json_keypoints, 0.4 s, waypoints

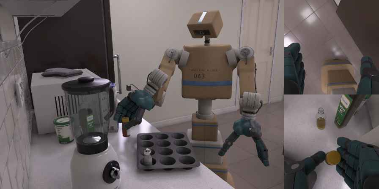R 677 -405 995, 30 -58 -76, -79 -60 15, 28, tips 0 -29 179, 43 25 184, 14 25 184, -14 25 184, -43 25 184. L 610 148 828, 12 -9 -99, 1 -100 9, 156, tips 0 97 180, 43 -93 183, 14 -93 183, -14 -93 183, -43 -93 183. Camera 1676 -94 1409, -94 -21 -26, -21 98 -4
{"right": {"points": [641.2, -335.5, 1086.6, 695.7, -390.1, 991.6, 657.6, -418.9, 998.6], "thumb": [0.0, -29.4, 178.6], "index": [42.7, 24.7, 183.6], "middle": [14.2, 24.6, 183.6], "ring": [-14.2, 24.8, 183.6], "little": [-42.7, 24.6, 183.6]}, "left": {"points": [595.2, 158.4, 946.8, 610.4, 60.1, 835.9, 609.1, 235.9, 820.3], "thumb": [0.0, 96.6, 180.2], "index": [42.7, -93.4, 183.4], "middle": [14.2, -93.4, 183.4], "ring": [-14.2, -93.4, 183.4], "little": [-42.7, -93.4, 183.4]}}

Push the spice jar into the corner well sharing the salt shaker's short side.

{"right": {"points": [664.5, -302.0, 1125.7, 722.0, -352.0, 1031.5, 699.4, -376.0, 1036.4], "thumb": [0.0, -6.2, 169.8], "index": [42.7, 13.1, 180.3], "middle": [14.2, 13.1, 180.3], "ring": [-14.2, 12.6, 179.4], "little": [-42.7, 13.1, 180.3]}, "left": {"points": [595.2, 158.5, 946.6, 610.4, 60.2, 835.7, 609.1, 236.0, 820.2]}}
